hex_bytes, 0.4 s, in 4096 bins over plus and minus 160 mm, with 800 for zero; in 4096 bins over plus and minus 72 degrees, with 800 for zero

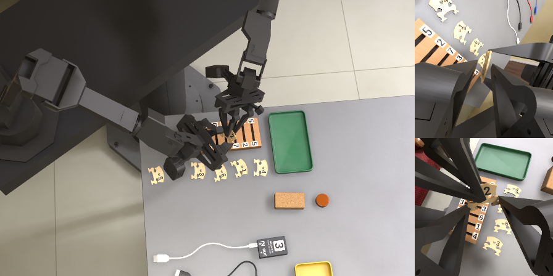R 53 1578 569, 58 75 33, 59 -10 -80, 45. L 68 1569 588, -26 74 -62, -65 -61 -46, 22. Camera 1688, 1 94 34, 100 -1 0

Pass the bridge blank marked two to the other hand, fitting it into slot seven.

80080080080080080063E7FF80F8017FC801801FFF
